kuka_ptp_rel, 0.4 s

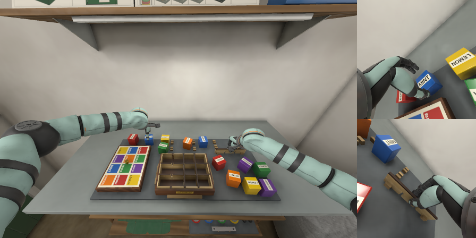R joints 57 56 -49 92 64 -71 67, 613 -246 38, 4 0 -100, 100 5 4, 1, tips 13 30 105, 20 44 106, 5 45 105. L joints 92 51 -91 76 80 -67 92, 666 212 82, 0 0 -100, -97 -25 0, 57, tips 12 -4 105, 20 -75 105, 5 -74 105. Torso joints 235. Base. Camera 159 5 538, 83 5 -56, 6 -100 -1

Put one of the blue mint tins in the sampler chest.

R: PTP_REL {A1 3.43, A2 2.32, A3 1.32, A4 3.78, A5 6.35, A6 -4.73, A7 -0.34}
R: GRIP(0.0)
L: GRIP(57.2)
